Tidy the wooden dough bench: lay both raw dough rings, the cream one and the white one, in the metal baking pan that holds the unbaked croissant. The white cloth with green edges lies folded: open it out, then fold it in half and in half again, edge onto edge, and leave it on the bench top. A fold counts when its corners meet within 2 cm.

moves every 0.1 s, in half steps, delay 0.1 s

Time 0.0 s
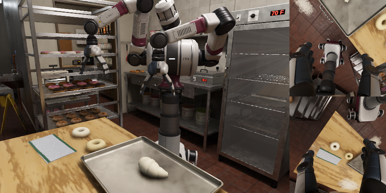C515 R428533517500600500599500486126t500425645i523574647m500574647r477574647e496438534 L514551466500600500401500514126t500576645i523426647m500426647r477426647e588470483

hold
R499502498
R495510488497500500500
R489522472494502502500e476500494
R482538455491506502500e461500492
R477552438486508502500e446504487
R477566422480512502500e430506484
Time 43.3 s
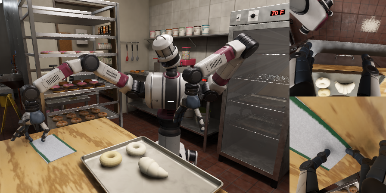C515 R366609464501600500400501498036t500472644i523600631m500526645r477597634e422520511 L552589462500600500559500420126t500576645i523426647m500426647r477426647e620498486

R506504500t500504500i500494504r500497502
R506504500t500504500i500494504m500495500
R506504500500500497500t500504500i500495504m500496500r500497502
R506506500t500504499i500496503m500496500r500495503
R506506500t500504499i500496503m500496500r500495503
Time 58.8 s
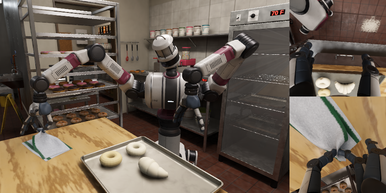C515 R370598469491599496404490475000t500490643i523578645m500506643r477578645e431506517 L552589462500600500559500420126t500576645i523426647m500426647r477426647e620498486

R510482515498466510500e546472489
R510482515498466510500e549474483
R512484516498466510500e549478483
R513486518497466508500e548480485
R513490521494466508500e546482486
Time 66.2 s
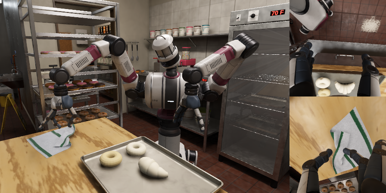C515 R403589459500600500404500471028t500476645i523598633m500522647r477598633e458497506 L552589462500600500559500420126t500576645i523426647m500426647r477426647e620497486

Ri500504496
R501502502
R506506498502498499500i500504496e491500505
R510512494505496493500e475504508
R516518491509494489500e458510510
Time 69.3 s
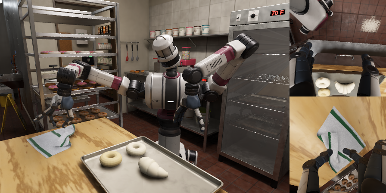C515 R399588461469595500405469494026t500477645i523598633m500521647r477598633e402535539 L552589462500600500559500420126t500576645i523426647m500426647r477426647e620497486

R537530542499516533500e489534496
R534524539499516530500i500504496e494524490
R532522536500514527500e497516484
R524518527500510518500r500504496
R516514518501506513500
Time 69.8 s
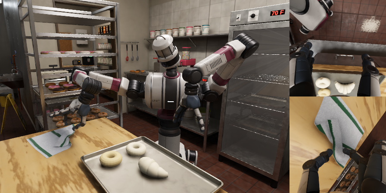C515 R408594471445583504417444507026t500477645i523598633m500521647r477598633e401541537 L552589462500600500559500420126t500576645i523426647m500426647r477426647e620497486

R508508509i500506494
R503502503501502502500
Ri500504496r500504496
Ri500504496
hold
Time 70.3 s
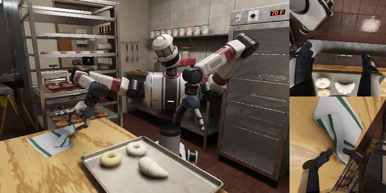C515 R409596473441581506420441509026t500477645i523599632m500521647r477597634e401540536 L552589462500600500559500420126t500576645i523426647m500426647r477426647e620497486

R500502500i500504496
R497506500
R496514501r500504497
R493524501
R490530501i500504496
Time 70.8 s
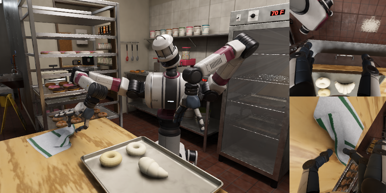C515 R408599473441581506420441509026t500477645i523598633m500521647r477599633e401541536 L552589462500600500559500420126t500576645i523426647m500426647r477426647e620497486

R487532501r500504496
R486532502
R483524502r500504497
R479516503i500506494r500503498
R479508503r500504497
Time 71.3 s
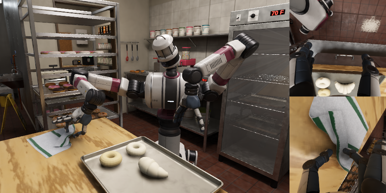C515 R405605473441581506420441509026t500477645i523598633m500521647r477601631e400544537 L552589462500600500559500420126t500576645i523426647m500426647r477426647e620497486

R480502502i500504496r500501499
R484500500i500504496
R490500501
Ri500504496
hold
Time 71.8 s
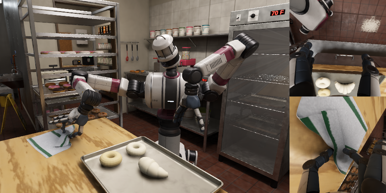C515 R400606474442581506420441509026t500477645i523598633m500521647r477602629e399547540 L552589462500600500559500420126t500576645i523426647m500426647r477426647e620497486

Rt500503500m500498500
Rt500505500m500495500
Rt500505500
Rt500505500m500495500
Rt500505500m500495500
Rt500505500m500495500
Rt500505500m500495500
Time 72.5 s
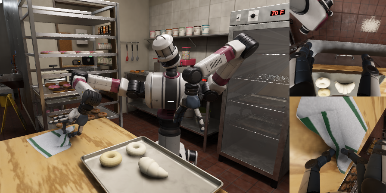C515 R401606474441581506420441509012t500484645i523598633m500514647r477602629e398547540 L552589462500600500559500420126t500576645i523426647m500426647r477426647e620497486

Rt500505500m500495500
Rt500505500m500495500
Rt500505500m500495500
Rt500505500m500495500
Rt500505500m500494500
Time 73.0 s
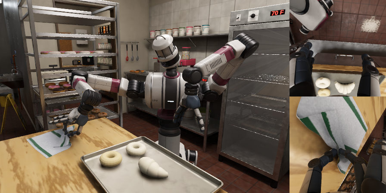C515 R401606474441581506420441509001t500490645i523598633m500508647r477602629e398547540 L552589462500600500559500420126t500576645i523426647m500426647r477426647e620497486

Rt500506499m500493499
Rt500503499m500496498
Rt500508497i500504497m500489495r500499501
Rt500512495i500501499m500483492r500496504
Rt500514493i500497503m500479489r500494505
Ri500493505r500493506
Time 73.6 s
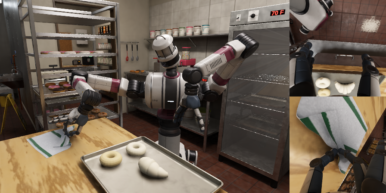C515 R401606474441581506420441509000t500491646i523599632m500508648r477601631e398547540 L552589462500600500559500420126t500576645i523426647m500426647r477426647e620497486

Ri500494505m500479490r500492506
Ri500493505r500494504
Ri500493504
Rr500496503
Ri500494503r500495503
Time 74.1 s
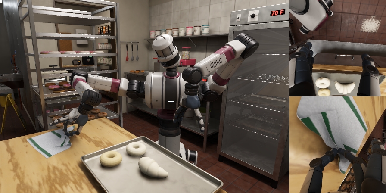C515 R401606474441581506420441509000t500491646i523588640m500508648r477590639e398547540 L552589462500600500559500420126t500576645i523426647m500426647r477426647e620497486

R501498502i500493504
R503494503500498497500i500493504r500499501
R507490505502494496500i500493503r500498501
R509486508503490495500e495512515
R512480511503488492500r500499500e492522521
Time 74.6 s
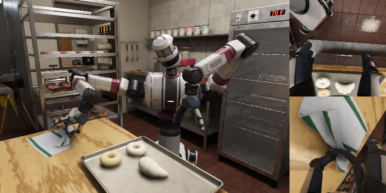C515 R402604475443582505418443505000t500491646i523578645m500508648r477584643e398548542 L552589462500600500559500420126t500576645i523426647m500426647r477426647e620497486

R515474514504486489500r500499500e491526524
R516470515504484489500r500498501e493524522
R516474515505484490500r500496502e496518520
R511480512503488492500e496512514
R507486508503492495500e496508511
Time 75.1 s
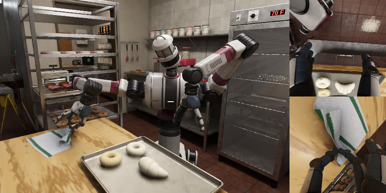C515 R406598478450587500414450493000t500491646i523578645m500508648r477582644e397553547 L552589462500600500559500420126t500576645i523426647m500426647r477426647e620498486

R504490505502496496500r500498501e497504505
Re498502501
hold
hold
hold
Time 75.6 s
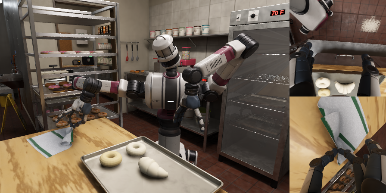C515 R406596479452588500413453490000t500491646i523578645m500508648r477580645e396554548 L552589462500600500559500420126t500576645i523426647m500426647r477426647e620498486

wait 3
R504500505502496499500
R508500506502492496500
R515500511503488492500
R520500517505482488500
R526500520507476483500
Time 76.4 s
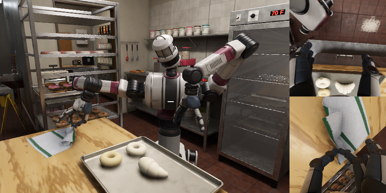C515 R409596480456590498412457483000t500491646i523578645m500508648r477579645e396556551 L552589462500600500559500420126t500576645i523426647m500426647r477426647e620498486

R528500523507474481500
R530500525507474481500
R530500525508474482500
R530504522507474483500
R530510522507476483500
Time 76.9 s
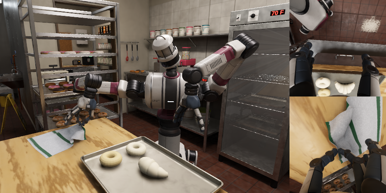C515 R416596486471595496412471462000t500491646i523578645m500508648r477579645e396561555 L552589462500600500559500420126t500576645i523426647m500426647r477426647e620498486

R527516522505480485500
R524520521505482488500
R526522520505484488500e500514518
R526524520505486488500e502510517
R521522518503488492500e500510516
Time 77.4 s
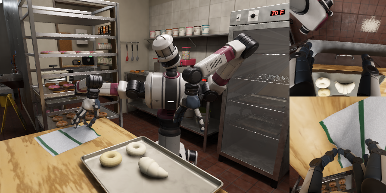C515 R424601491484599496418484445000t500491646i523578645m500508648r477579645e396567560 L552589462500600500559500420126t500576645i523426647m500426647r477426647e620497486

R518522514503490492500e501512513
R514516509503492495500e499510508
R509508508502494496500e500506506
Re500502503
hold
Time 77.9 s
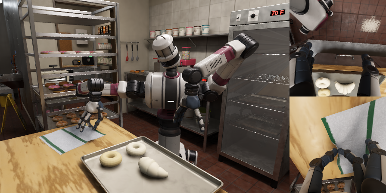C515 R428605495490599497423491437000t500491646i523578645m500508648r477579645e396569563 L552589462500600500559500420126t500576645i523426647m500426647r477426647e620498486

hold
R500502500500498497500
R501506502502496493500
R500508503503492492500
R500508503505490490500
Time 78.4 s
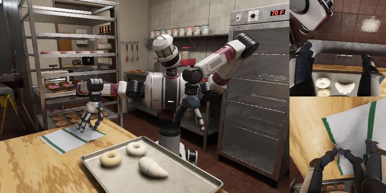C515 R428606495493600498424493436000t500491646i523578645m500508648r477579645e396569564 L552589462500600500559500420126t500576645i523426647m500426647r477426647e620498486

R501508502503492492500
R501508502502494493500
Rt500508496i500507497m500486493r500506497
Rt500497498i500514493m500500497r500516490
Rt500490499i500518489m500509499r500517489
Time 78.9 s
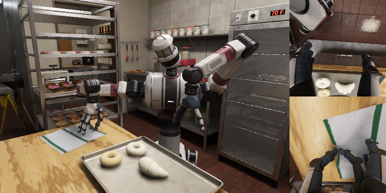C515 R429608496499600500428500431000t500491646i523579644m500508648r477580644e397571565 L552589462500600500559500420126t500576645i523426647m500426647r477426647e620498486

Rt500489499m500511499r500513491
Ri500512491r500511491
Rt500495500m500505500
Rt500498500i500506496m500501500r500505496
R501498502
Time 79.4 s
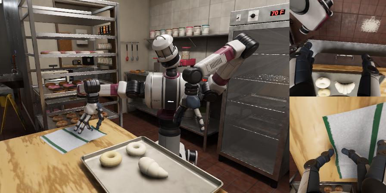C515 R429608496499600500428499431020t500480645i523601631m500518646r477601630e397571565 L552589462500600500559500420126t500576645i523426647m500426647r477426647e620498486

R501494502
R501486502
R501474502i500502498
R500466500502498499500i500502498
R492464491
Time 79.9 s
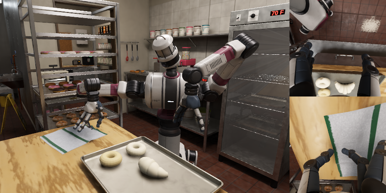C515 R429605496499600500428499431020t500480645i523601631m500518646r477603629e396570565 L552589462500600500559500420126t500576645i523426647m500426647r477426647e620498486

R480466477500496500500
R464474459500492500500
R453482446500490500500
R446488438500490500500
R443490438498490501500
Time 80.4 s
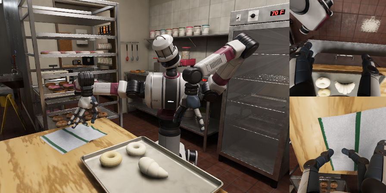C515 R422597488500600501431501427020t500480645i523601631m500518646r477603629e396564559 L552589462500600500559500420126t500576645i523426647m500426647r477426647e620498486

R447490443498490501500
R455492449498492501500
R467494462498494501500
R479496476498496501500
R488498489
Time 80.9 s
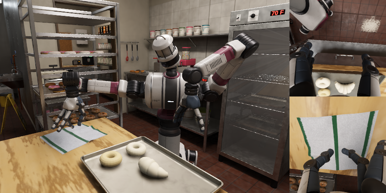C515 R409594474501600500438501422020t500480645i523601631m500518646r477603629e396557549 L552589462500600500559500420126t500576645i523426647m500426647r477426647e620498486

hold
R500500500
hold
hold
Li500498499r500498499
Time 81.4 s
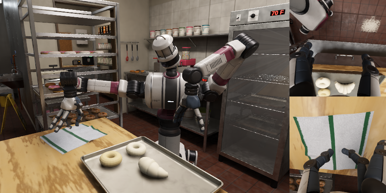C515 R408594473500600500438500422020t500480645i523601631m500518646r477603629e396557549 L552589462500600500559500420126t500576645i523426647m500426647r477426647e620498486

Li500491496r500491496
Li500483491r500483491
Li500481489r500481489
Li500480487r500480487
Li500486490r500486490
hold
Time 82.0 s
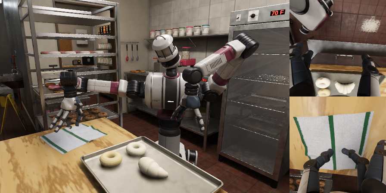C515 R408594473500600500438500422020t500480645i523601631m500518646r477603629e396557549 L552589462500600500559500420126t500576645i523406636m500426647r477406636e620498486

hold
Li500499499r500499499
R500504503t500504500i500502498m500496500 Lt500491500m500509500
R498510507 Lt500488500m500512500
R499518514t500504500m500496500 Lt500489500m500511500
R497530521t500504500m500495500 Lt500491499m500511499
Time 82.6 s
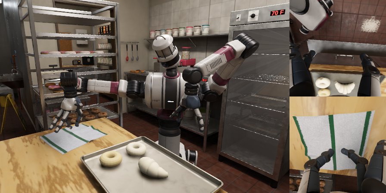C515 R408595474500600500438500422015t500482645i523600631m500516646r477603629e396557550 L552589462500600500559500420117t500569646i523399631m500434647r477399631e620498486

R496538525t500504500 Lt500492500m500511500
R496542525t500504500m500495500 Lt500493500m500511500
R497538518t500504500m500495500 Lt500494500m500512500
R498530510t500504500m500495500 Lt500493499m500512500
R500522503t500504500m500495500 Lt500493499m500512500
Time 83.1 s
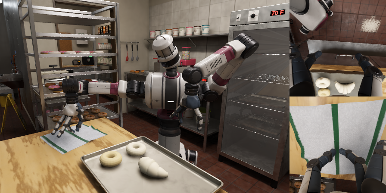C515 R407604479500600500438500422004t500487645i523600632m500509647r477603629e396563556 L552589462500600500559500420089t500557646i523399631m500450647r477399631e620498486

R500516500t500504500m500496500 Lt500492499m500512500
R500508500t500504500 Lt500491500m500505500
Rt500502499m500496498 Lt500491500m500505500
Rt500505498i500501499m500490496r500498502 Lt500490500m500504500
R500500500t500503498i500498501m500493497r500496504 Lt500491500
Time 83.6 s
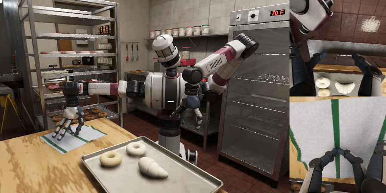C515 R407608480500600500438500422000t500491645i523600632m500506647r477603629e396564557 L552589462500600500559500420065t500547645i523399631m500463647r477399631e620498486

Rt500503499i500498502r500495504 Lt500498500m500501500
Ri500498501r500496504 Lt500497500i500499499m500507499r500499499
Rr500496503 Lt500496500i500498498m500501500r500498498
Rm500495498 Lt500495500
R500502500i500502498r500499501 Lt500495500
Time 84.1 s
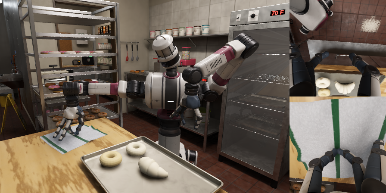C515 R407608480500600500438500422000t500491645i523593637m500505647r477596635e396564557 L552589462500600500559500420052t500539645i523399631m500469646r477400631e620498486

Rt500503499 Li500499499m500504499r500499499
R500504500i500504497 Li500497497m500499500r500497497
R500504500
R500504500t500502499
R500504500
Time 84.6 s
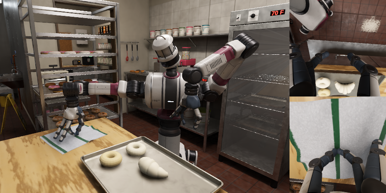C515 R407609480500600500438500422000t500491645i523593637m500505647r477596635e396565557 L552589462500600500559500420049t500535645i523400631m500469646r477400631e620498486

R504504502500498500500m500496498
R510504502m500495498
R522504504500496500500t500507497m500489495
R537504505502494499500t500510495i500499500m500484492r500497502
R548504506502494499500t500510495i500498502r500495503
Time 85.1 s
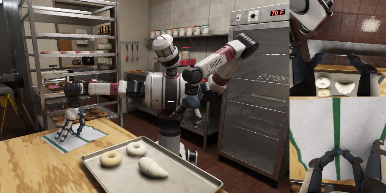C515 R411609481500600500440500420000t500491645i523594636m500504646r477596635e396565557 L552589462500600500559500420050t500535645i523400631m500468647r477400631e620498486

R555502508500492500500t500510495i500497502m500484492r500495504
R559502510500492500500t500510496i500498501r500493504
R562502510502492499500r500493504
R562502510502492499500i500496502r500495503
R560504511500490500500i500495503r500494503
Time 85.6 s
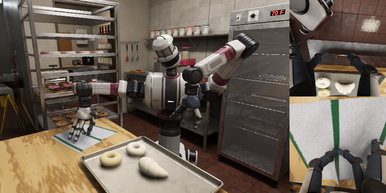C515 R425609483499600501446500416000t500492644i523589640m500504646r477586641e395563555 L552589462500600500559500420050t500535645i523400631m500468647r477400631e620498486

R560504511499490498500i500495503r500494503
R562504510500492497500i500495503r500496502
R562502510502492499500r500496502
R562502510502492499500r500497501
R557504511500492497500
